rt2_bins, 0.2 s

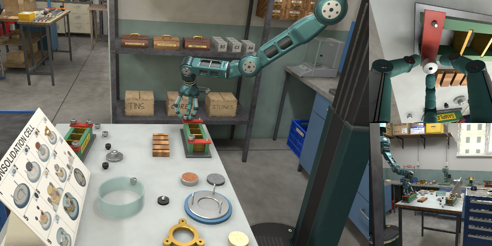R 562 -152 935, 4 21 -98, 24 95 22, 36, tips 0 -27 152, 23 13 152, -22 13 152. Base. Camera 569 1231 1538, 0 -91 -42, -100 -3 7

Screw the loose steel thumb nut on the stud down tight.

0 128 128 128 127 127 217 193 128 128 128 128 128 128 128 128 128 128 128 128
